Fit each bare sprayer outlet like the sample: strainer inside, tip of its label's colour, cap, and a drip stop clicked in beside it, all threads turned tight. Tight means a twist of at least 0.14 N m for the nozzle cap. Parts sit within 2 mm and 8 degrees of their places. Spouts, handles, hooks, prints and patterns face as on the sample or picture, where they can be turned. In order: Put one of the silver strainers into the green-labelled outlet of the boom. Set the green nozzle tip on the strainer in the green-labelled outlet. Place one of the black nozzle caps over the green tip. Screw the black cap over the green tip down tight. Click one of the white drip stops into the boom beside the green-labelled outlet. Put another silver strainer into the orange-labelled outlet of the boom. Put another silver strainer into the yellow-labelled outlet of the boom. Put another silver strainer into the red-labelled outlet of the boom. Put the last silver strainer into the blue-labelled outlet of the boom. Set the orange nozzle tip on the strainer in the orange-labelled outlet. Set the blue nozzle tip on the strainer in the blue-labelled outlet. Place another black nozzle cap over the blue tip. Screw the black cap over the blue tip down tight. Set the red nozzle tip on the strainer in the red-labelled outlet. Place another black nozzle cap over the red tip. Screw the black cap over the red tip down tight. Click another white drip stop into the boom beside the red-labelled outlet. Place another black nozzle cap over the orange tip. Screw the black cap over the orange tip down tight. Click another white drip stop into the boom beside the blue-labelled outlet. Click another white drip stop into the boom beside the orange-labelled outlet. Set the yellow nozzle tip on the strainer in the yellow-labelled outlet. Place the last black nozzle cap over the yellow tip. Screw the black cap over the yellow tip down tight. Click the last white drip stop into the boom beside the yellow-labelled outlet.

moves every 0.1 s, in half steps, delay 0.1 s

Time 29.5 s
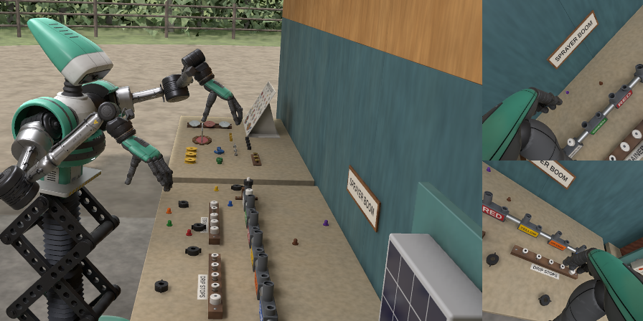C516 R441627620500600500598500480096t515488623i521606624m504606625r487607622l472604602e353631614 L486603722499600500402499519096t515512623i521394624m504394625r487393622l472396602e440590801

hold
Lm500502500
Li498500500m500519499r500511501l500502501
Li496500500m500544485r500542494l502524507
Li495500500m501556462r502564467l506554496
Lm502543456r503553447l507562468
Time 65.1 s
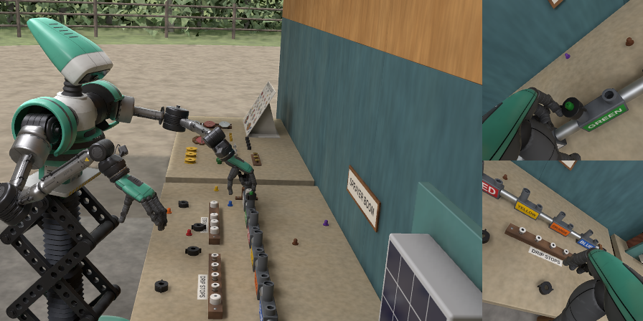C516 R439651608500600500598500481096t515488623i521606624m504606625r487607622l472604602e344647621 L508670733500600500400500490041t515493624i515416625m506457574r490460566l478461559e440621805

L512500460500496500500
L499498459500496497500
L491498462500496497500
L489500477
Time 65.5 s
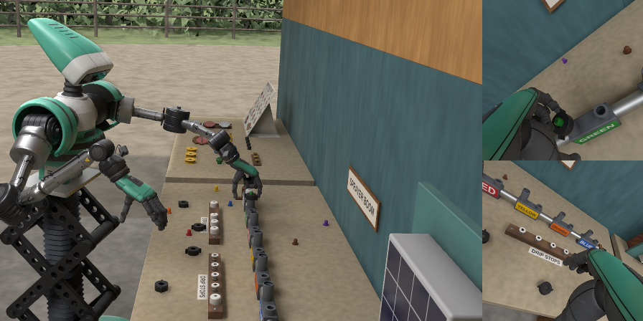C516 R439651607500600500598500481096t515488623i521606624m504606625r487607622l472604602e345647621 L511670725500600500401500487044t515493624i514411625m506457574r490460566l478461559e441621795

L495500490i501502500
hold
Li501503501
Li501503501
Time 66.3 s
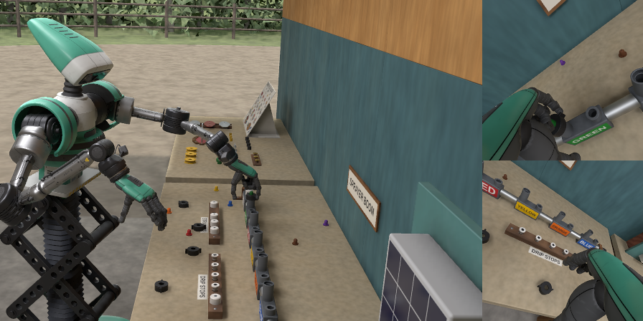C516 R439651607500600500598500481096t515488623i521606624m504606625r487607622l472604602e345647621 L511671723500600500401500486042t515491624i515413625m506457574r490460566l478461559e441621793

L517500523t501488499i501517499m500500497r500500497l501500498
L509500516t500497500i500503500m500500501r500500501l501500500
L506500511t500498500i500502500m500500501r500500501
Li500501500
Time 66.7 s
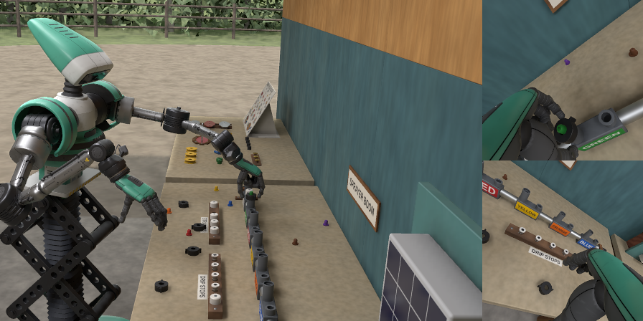C516 R439651607500600500598500481096t515488623i521606624m504606625r487607622l472604602e345647621 L515671727500600500401500486027t515481624i515423625m506457572r490460564l479461558e441621795

Lt501491499i501514499m500500499r500500499l500500499
Lt500499500i500502500m500500501r500499500l500500501
Lt500496500i500503500m500500501r500500501
Lt499497500i499499500m500500501r500500501l500500501
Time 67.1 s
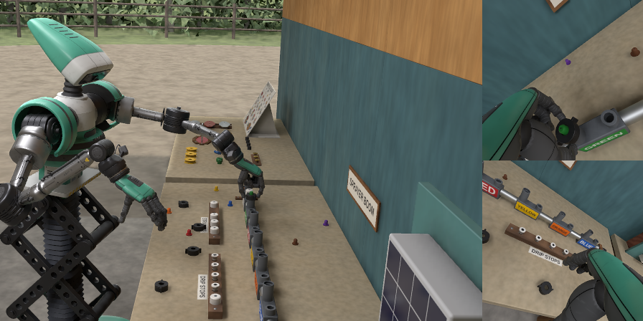C516 R439651607500600500598500481096t515488623i521606624m504606625r487607622l472604602e345647621 L515671728500600500401500486022t515479624i516428625m506457573r490460565l479461559e441621795

Lt500497500i499500500
Lt500496500
Li500503500
Lt501489498i502513498m500500497r500500497l500500498
Lt502481495i503520495
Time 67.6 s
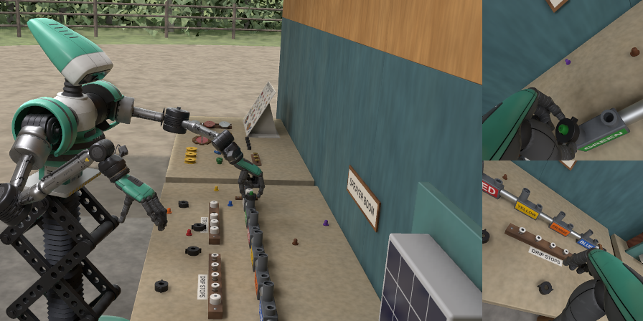C516 R439651607500600500598500481096t515488623i521606624m504606625r487607622l472604602e345647621 L515671728500600500401500486021t515477624i515426625m506457574r490460566l479461560e441621795

Lt502478494i503521494m500500497r500500497l501500497
Lt502477493i502522494m500500497r500500497
Li502521494m500500497r500500497l501499497
Lm500500497r500500497
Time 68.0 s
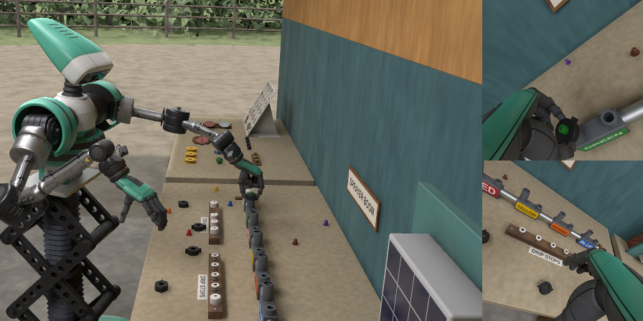C516 R439651607500600500598500481096t515488623i521606624m504606625r487607622l472604602e345647621 L515671728500600500401500486017t515475624i516430625m506457570r490460562l479461557e441621795

L501498501m500500497r500500497l500500498
Lm500500497r500500497l500500498
hold
L500498500500502500500t503477493m500500497r500499498l500499498
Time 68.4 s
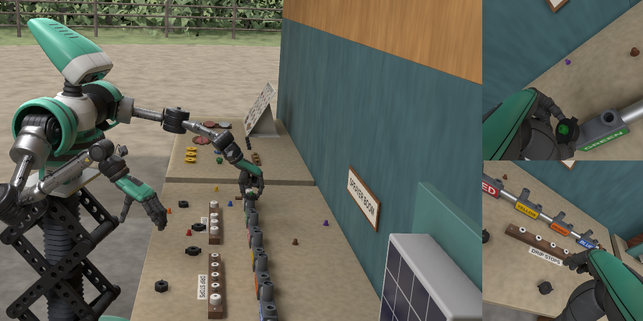C516 R439651607500600500598500481096t515488623i521606624m504606625r487607622l472604602e345647621 L515671728500600500401500486017t515475624i516430625m506457566r490460559l479460554e441621795

L500498500500516500500
L501498501500530500500
L501498501500536500500m500499498r499499499l500499499
L500498500500538500500e497494527
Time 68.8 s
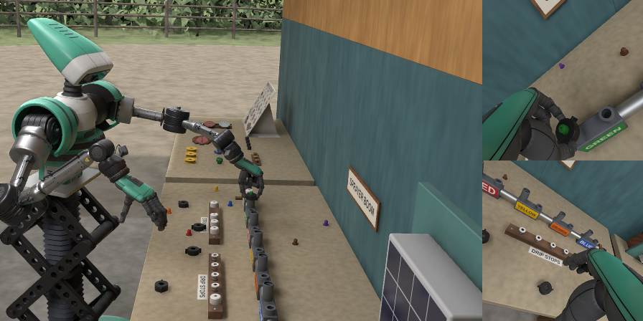C516 R439651607500600500598500481096t515488623i521606624m504606625r487607622l472604602e345647621 L515671728500600500400500500017t516476624i515430625m506457564r491459558l479459552e441621798

L500500500500540500500
L500500500500540500500m500499500r500499499l500500499
L500498500499538501500
L500498500499538501500t497478493r500498499
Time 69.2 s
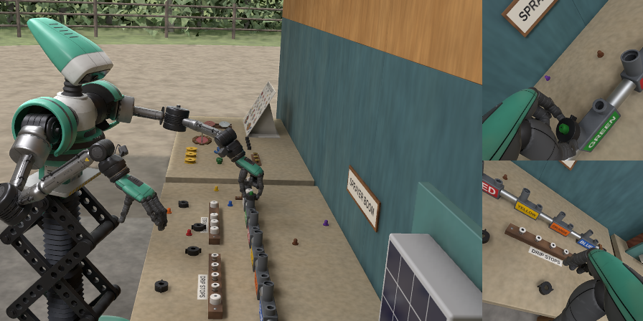C516 R439651607500600500598500481096t515488623i521606624m504606625r487607622l472604602e344647621 L515671728500600500404500528018t519475624i515430625m506455563r490458556l478458551e440621803

L499500499500538500500
L499498499500540500500
L499498499500540500500
L500500500499538499500
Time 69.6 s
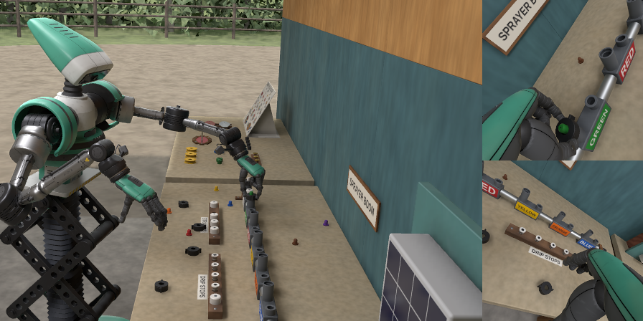C516 R439651607500600500598500481096t515488623i521606624m504606625r487607622l472604602e344647621 L515671728500600500415500553017t519475624i514430625m506455563r490457556l478459551e440622806

L500500500499528499500t494479494i504522494
L500498500500520500500
L500498500500516500500
L500500500500514500500
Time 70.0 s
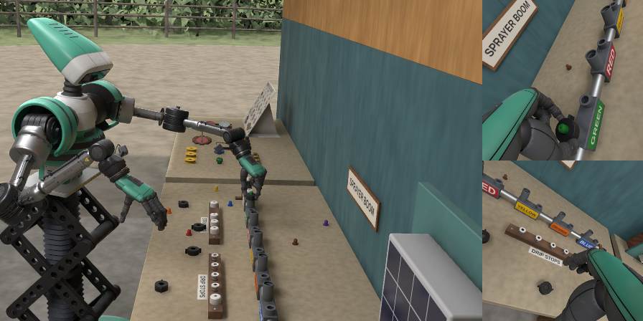C516 R439651607500600500598500481096t515488623i521606624m504606625r487607622l472604602e344647621 L515671728500600500427500568018t520475624i514430625m506455563r490457556l478459551e439623806

L500500500500514500500t492478493
L499500499500514500500
hold
L500500500500498500500t491479493
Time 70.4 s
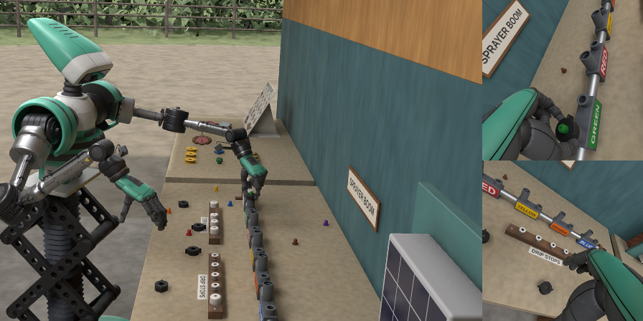C516 R439651607500600500598500481096t515488623i521606624m504606625r487607622l472604602e344647621 L515671728501600499433501574018t520475624i514430625m506455563r490457556l478459551e439623805

hold
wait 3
L504498504t495486496i503515496
Lt499497499i501504499
L504496504t500501500i500499500
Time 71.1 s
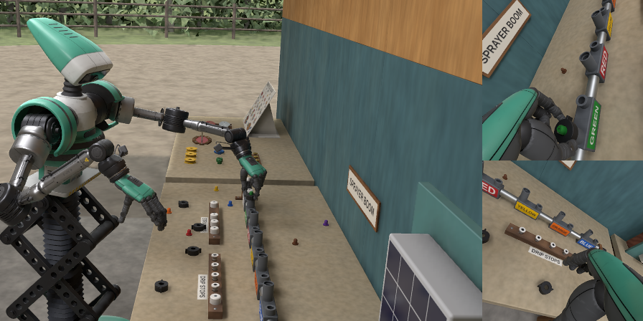C516 R439651607500600500598500481096t515488623i521606624m504606625r487607622l472604602e344647621 L515671727500600499431501573018t517475624i515430625m506455563r490457556l478459551e439623805

Lt499501500i499498500
L502494504t499501500i500498500
L500492503t499502500i500498500
L500482500t498506500i500494500m500501503r500501502l500501501
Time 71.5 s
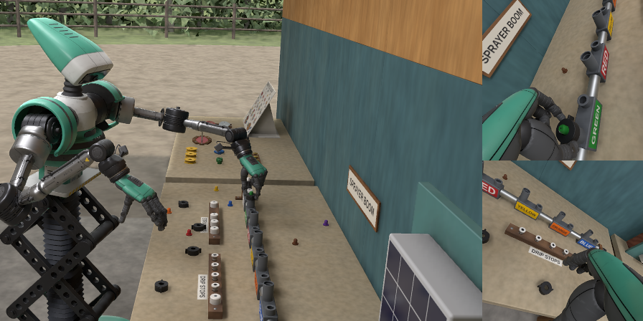C516 R439651607500600500598500481096t515488623i521606624m504606625r487607622l472604602e344647621 L516670728501600500431501573022t518478624i515427625m506455563r490457556l478459551e440623805

L499470501t498506500m500501507r500500504l501503503
L498448506i500497500m500502508r500501504l501502505
L493432517t499502500m500501507r500503504
L484428545t499500500m500500505r500503504
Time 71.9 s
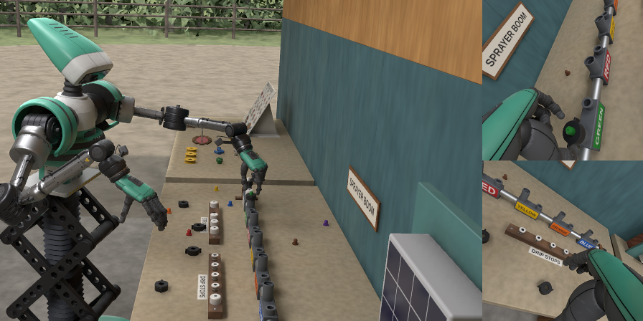C516 R439651607500600500598500481096t515488623i521606624m504606625r487607622l472604602e344647621 L515664728501600500431501573029t516483624i515422625m506456569r490457559l479461554e440621806

L476438572t499500500r500500503l500499503
L471456592r500499504l500500503e475482582
L470472597r500500502
L473490588r500500502
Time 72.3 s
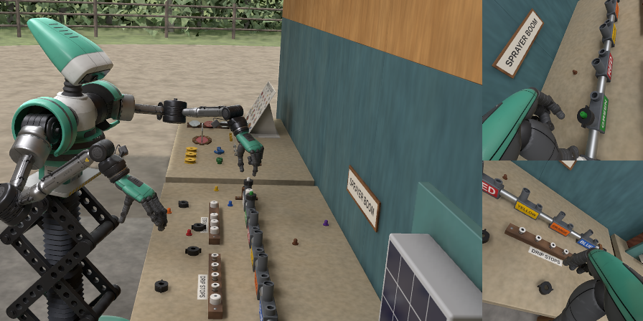C516 R439651607500600500598500481096t515488623i521606624m504606625r487607622l472604602e344647621 L511651741501600500431501573029t515484624i515422625m506456574r490459564l478460558e436616819

L476500572500500503500r500501501l501500501
L482504551
L489506533501500501500
L494506516
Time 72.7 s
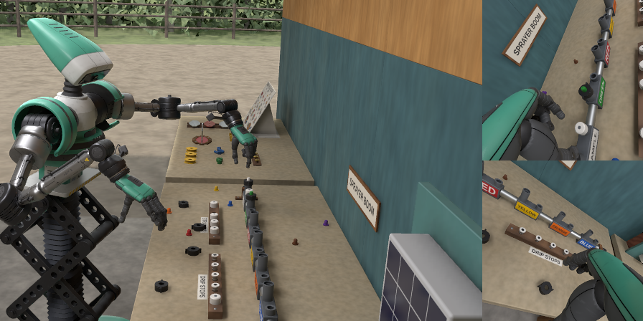C516 R439651607500600500598500481096t515488623i521606624m504606625r487607622l472604602e344647621 L506650757501600499431501573029t515484624i515422625m506456574r490460566l479461559e430616832

hold
hold
hold
B505495506
B513485517
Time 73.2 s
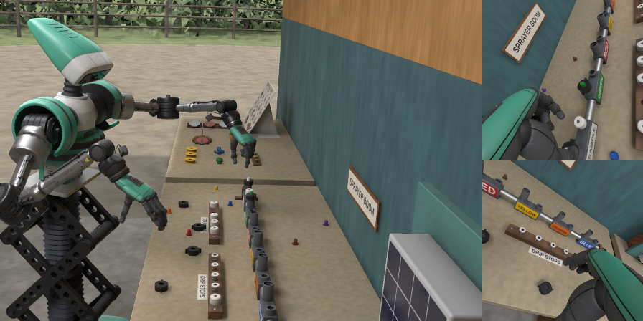C516 R439651607500600500598500481096t515488623i521606624m504606625r487607622l472604602e344647621 L505651759500600500431500573029t515484624i515422625m506456574r490460566l479461559e429617833

B522475529
B530468537
L506502490 B535463543
B538460546
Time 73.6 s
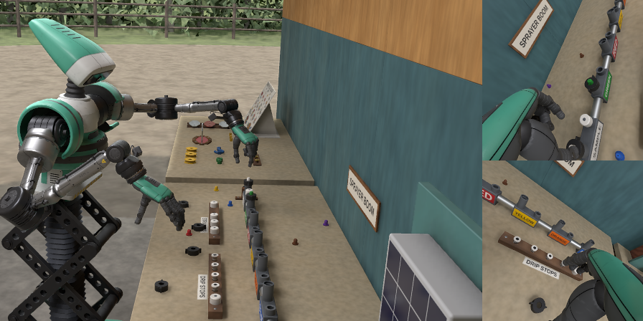C516 R454650604500600500599500488096t515488623i521606624m504606625r487607622l472604602e359647610 L509650760500600500426501567029t515484624i515422625m506456574r490460566l479461559e428617829

B536462546
B532466541
B525473532
B517481522
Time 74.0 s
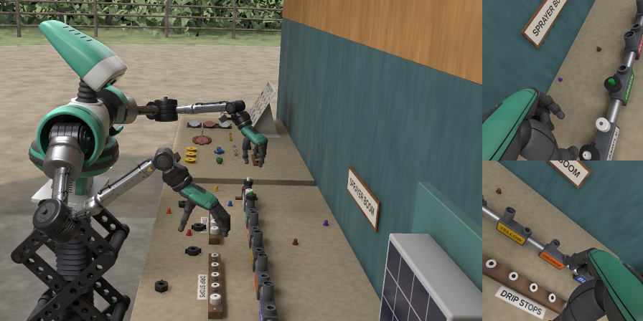C516 R484651600499600500600501501096t515488623i521606624m504606625r487607622l472604602e388647594 L518651762500600500418500557029t515484624i515422625m506456574r490460566l479461559e428617820

B508492510
hold
hold
hold
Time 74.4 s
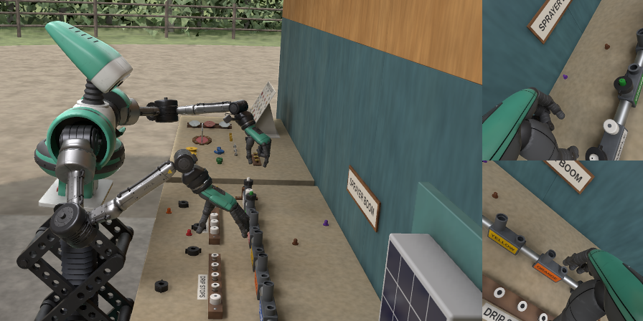C516 R493651600499600500600501505096t515488623i521606624m504606625r487607622l472604602e398647590 L521651763500600500416500554029t515484624i515422625m506456574r490460566l479461559e428617817

hold
hold
hold
hold
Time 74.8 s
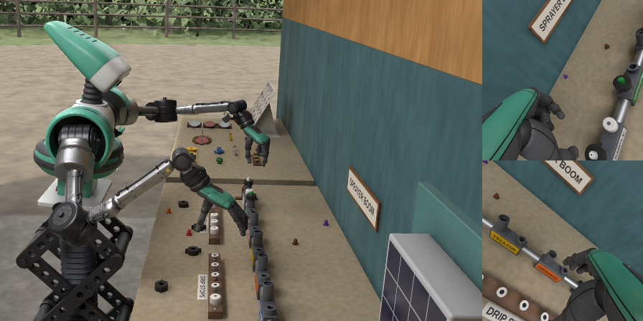C516 R492651600500600500600500505096t515488623i521606624m504606625r487607622l472604602e397647591 L521651763500600500416500554029t515484624i515422625m506456574r490460566l479461559e428617817

hold
L490490496500496500500t500496500i500504500
L480484490500490500500t500494499i500506499
L458486478500486500500t500498500i500502500
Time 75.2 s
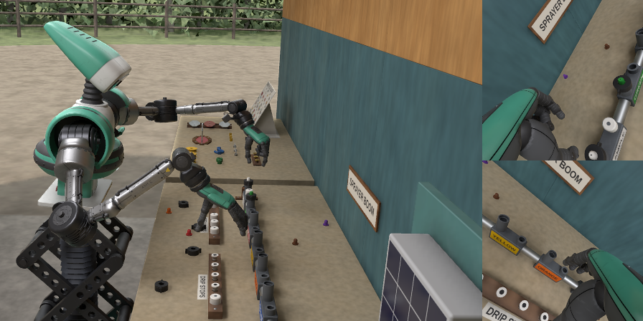C516 R492651601500600500600500505096t515488623i521606624m504606625r487607622l472604602e397647591 L520650763500600500415500553029t515483624i515423625m506456574r490460566l479461559e428616817

L436496470500484500500t500497500i500504500
L418514462500482500500t500489498i501511498m500500498r500499498l500500498
L411528458500482500500t500498500i500503500m500500501r500499500l500500501
L412544457499480501500t500502500i500497500m500500501r500500501l500500501
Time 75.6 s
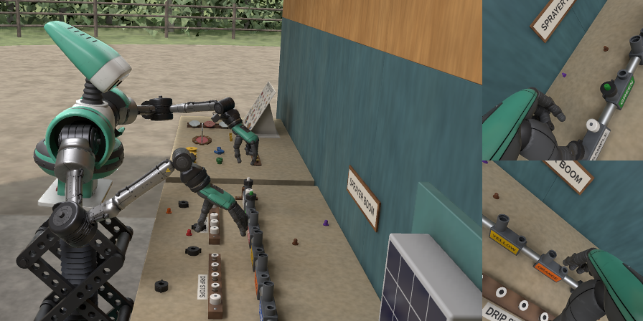C516 R492651600500600500600500505096t515488623i521606624m504606625r487607622l472604602e397647590 L508650757501600500410500543020t515477624i516430625m506456573r490460565l479461559e422616822

L417554458499480501500i499493501
L424566462499480501500
L433572467499480501500e489518503
L446572473499482501500
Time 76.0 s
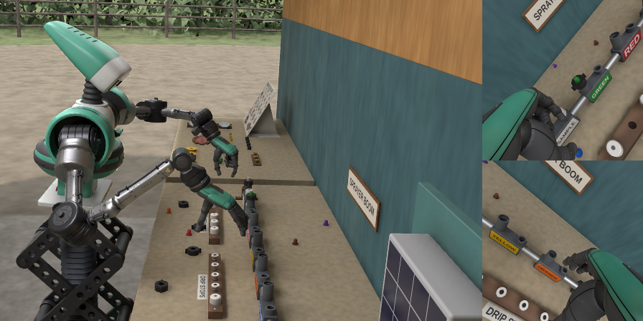C516 R492651600500600500600500505096t515488623i521606624m504606625r487607622l472604602e397647591 L490661748501600500404501529022t515479624i515427625m506456574r490460566l479461560e416619825

L461564481500484500500
L474552487500486500500
L484536491500488500500
L493518496
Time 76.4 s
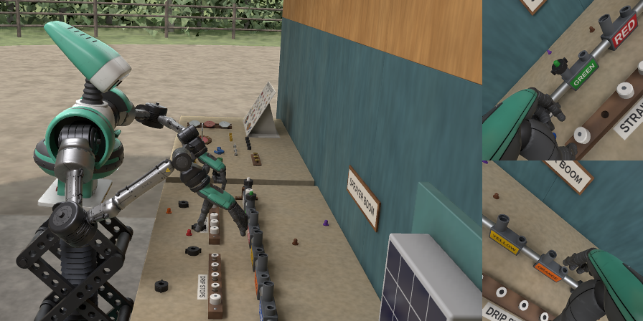C516 R492651600500600500600500505096t515488623i521606624m504606625r487607622l472604602e397647590 L481674744501600500402501517023t515479624i515427625m506456574r490460566l479461560e416624824

L499504499
hold
L500500500
L501502501500498500500
L506512500
L510522501
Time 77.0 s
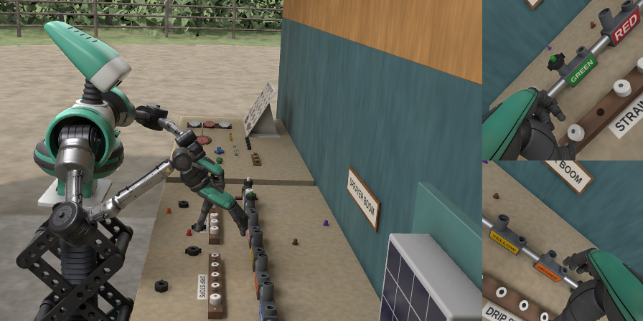C516 R492651600500600500600500505096t515488623i521606624m504606625r487607622l472604602e397647590 L480677744501600500401501514023t515479624i515427625m506456574r490460566l479461560e416625824

L509528502501500501500
L504530501
L501526499
L500518500t500498500i500502500
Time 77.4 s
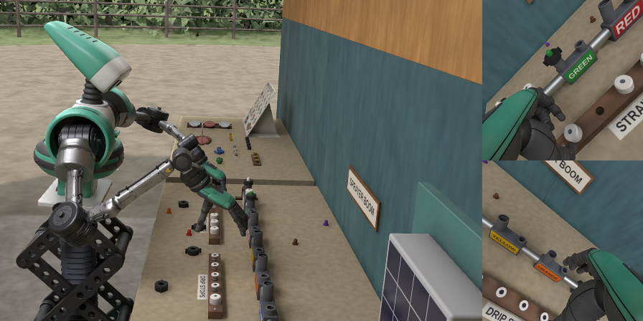C516 R492651600500600500600500505096t515488623i521606624m504606625r487607622l472604602e397647590 L482682744500600500401500514023t515479624i515427625m506456574r490460566l479461560e417628823

L500510500t500496500i500504500
hold
L500502500t500497500i500504500
L500502500t500497500i500504500
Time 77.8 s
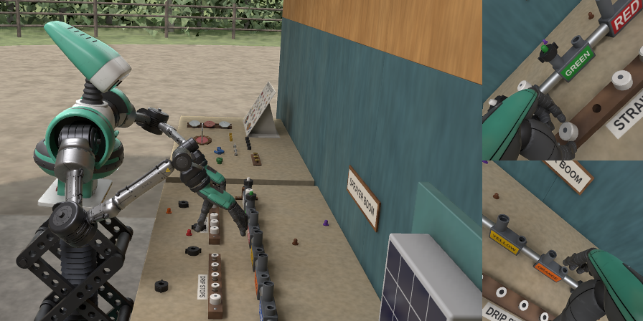C516 R492651600500600500600500505096t515488623i521606624m504606625r487607622l472604602e397647590 L482685744500600500401500514018t515476624i515430625m506456574r490460566l479461560e417629822

L500502500i500504500
L500502500t500497500i500504500
Li500504500
Lt500499500i500502500
Lt500491498i501509497m500500498r500500498l500500498
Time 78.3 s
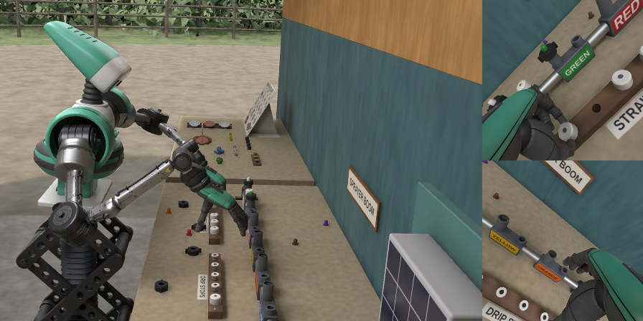C516 R492651600500600500600500505096t515488623i521606624m504606625r487607622l472604602e397647590 L482685744500600500401500514014t516474624i515434625m506456574r490460566l479461560e417629822

Lt501484496i502516495m500500497r500500497
L500498500t501481495i502518494m500500497l501500497
L500486500t502481494i503518494m500500497r500500497
L500466500i503518494m500500497r500500497l501499497
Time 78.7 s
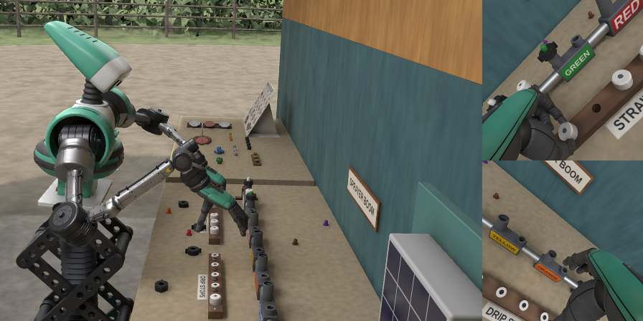C516 R492651600500600500600500505096t515488623i521606624m504606625r487607622l472604602e397647590 L482685744500600500401500514012t515472624i515435625m506456572r490460564l479461558e417629822

L500440500m500500497r500500497e506472505
L501418499m500500497r500500497l500500498
L507400493500502500500t501482495m500500497r500500497l500500498
L511392488
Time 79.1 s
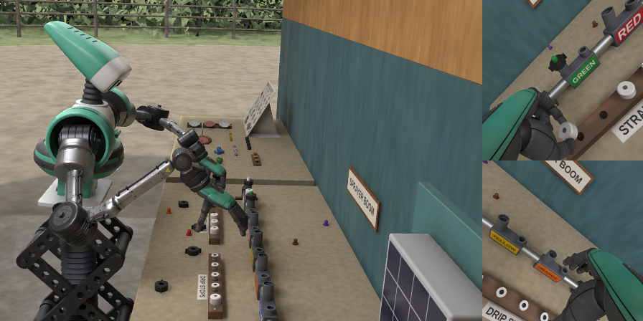C516 R492651600500600500600500505096t515488623i521606624m504606625r487607622l472604602e397647590 L482674744500600500401500514011t516472624i515435625m507456568r490460561l479460555e418624823

L519390482500504500500m500500497r500499497l500499498
L527394476500504500500
L539402465500504500500e554466463
L551414454500504500500m500499498r499499499l500499498e563466447
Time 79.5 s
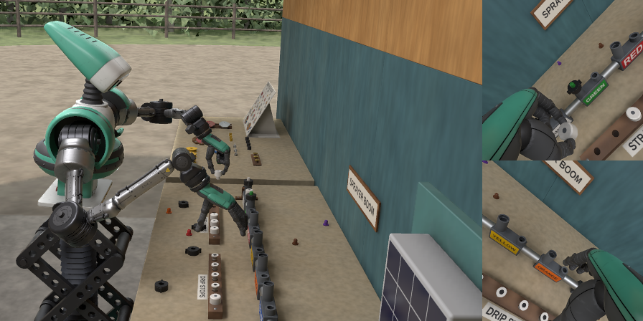C516 R492651600500600500600500505096t515488623i521606624m504606625r487607622l472604602e397647590 L486652740500600500401500516011t515472624i515435625m507456565r491459557l479459553e424618820

L565440442e567476437
L574470432500504500500e565486427
L577512432500504500500r500498499
L573544436499504499500
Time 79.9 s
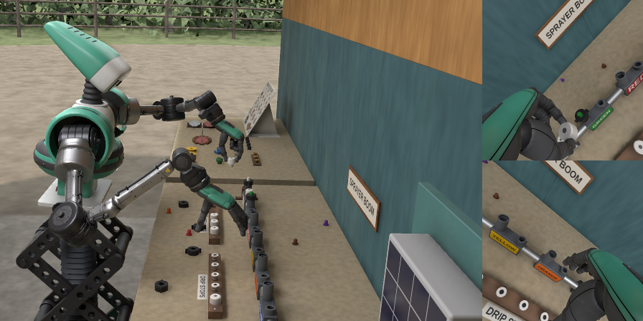C516 R492651600500600500600500505096t515488623i521606624m504606625r487607622l472604602e397647590 L499639729500600500402499519012t515472624i515435625m507455563r490458557l478458551e438613807

L561578447
L550590456500502497500
L536592468500504497500
L527582479
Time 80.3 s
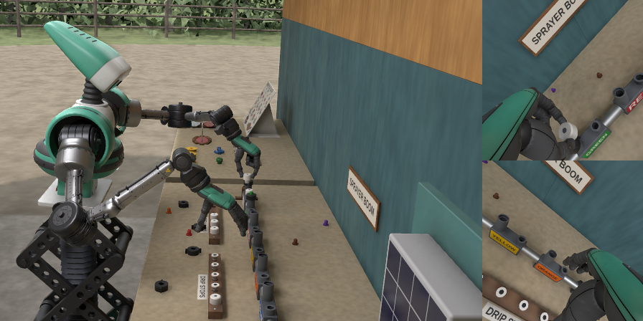C516 R492651600500600500600500505096t515488623i521606624m504606625r487607622l472604602e397647591 L512651717499600500402499521012t515472624i515435625m507455563r490457556l478458551e445618795

L518564486e502522486
L511546491499502499500
L505524497
hold
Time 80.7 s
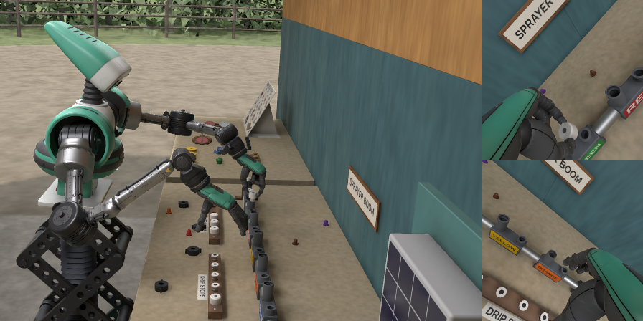C516 R492651600500600500600500505096t515488623i521606624m504606625r487607622l472604602e397647591 L517665713500600500403500523012t515472624i515435625m507455563r490457556l478458551e446623791

hold
hold
L499502499
L498506496
L497508495
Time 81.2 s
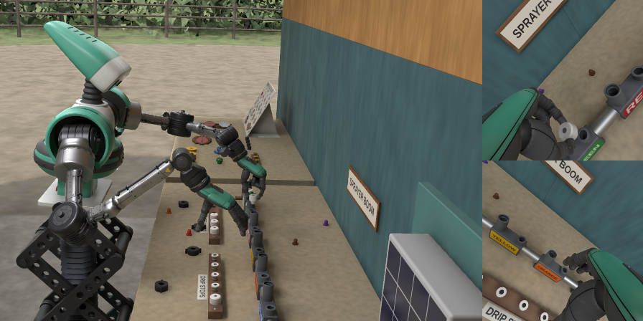C516 R492651600500600500600500505096t515488623i521606624m504606625r487607622l472604602e397647591 L517666713500600500403500523012t515472624i515435625m507455563r490457556l478458551e446624791

L497508495
L497508495
L498510496
L500510497
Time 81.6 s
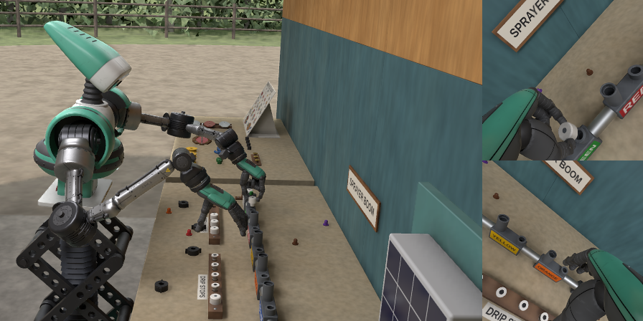C516 R492651600500600500600500505096t515488623i521606624m504606625r487607622l472604602e397647591 L516668712500600500403500523012t515472624i515435625m507455563r490457556l478458551e446624790

L499510499
L500510500
L500510500
L500510500
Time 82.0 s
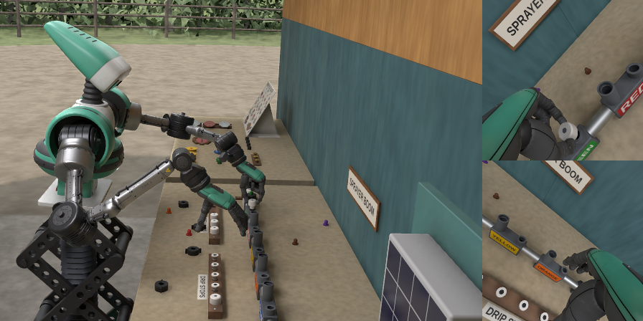C516 R492651600500600500600500505096t515488623i521606624m504606625r487607622l472604602e397647591 L516670711500600500403500523012t515472624i515435625m507455563r490457556l478458551e446626790

L500510500
L499510501
L499510501
L500510500
